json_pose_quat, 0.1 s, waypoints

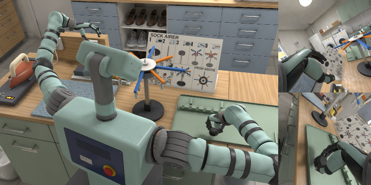R 419 -265 935, 0 0 -100, 54 84 0, 30, tips 12 15 104, 20 57 105, 5 59 105. L 517 426 1215, 4 -54 -84, -64 64 -43, 48, tips 13 -9 104, 18 -70 105, 3 -70 105. Base. Camera -454 -434 1879, 65 41 -64, 48 -87 -7
{"right": {"position": [0.419, -0.265, 0.935], "rotation": [0.001, 0.284, 0.959, -0.001], "gripper": 0.030, "thumb": [0.012, 0.015, 0.104], "index": [0.020, 0.057, 0.105], "middle": [0.005, 0.059, 0.105]}, "left": {"position": [0.517, 0.426, 1.215], "rotation": [0.079, 0.331, -0.901, 0.269], "gripper": 0.048, "thumb": [0.013, -0.009, 0.104], "index": [0.018, -0.070, 0.105], "middle": [0.003, -0.070, 0.105]}, "base": [0.000, 0.000, 0.000]}

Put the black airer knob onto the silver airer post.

{"right": {"position": [0.422, -0.254, 0.985], "rotation": [-0.001, 0.287, 0.958, 0.002], "gripper": 0.017, "thumb": [0.012, 0.020, 0.104], "index": [0.020, 0.055, 0.105], "middle": [0.005, 0.055, 0.104]}, "left": {"position": [0.516, 0.427, 1.215], "rotation": [0.079, 0.331, -0.901, 0.270], "middle": [0.003, -0.070, 0.106]}, "base": [0.001, 0.001, 0.000]}
